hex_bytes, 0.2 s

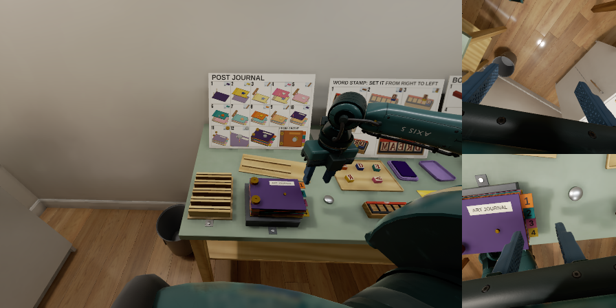R 235 406 351, 0 100 0, 100 0 9, 46. L -414 126 64, 0 100 0, -93 0 -37, 110. Base. Head -22 42. Camera 541, 0 67 74, 100 0 0

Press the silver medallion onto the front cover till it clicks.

83B9F99378097FF7E293F800800800800800800000800800800800800
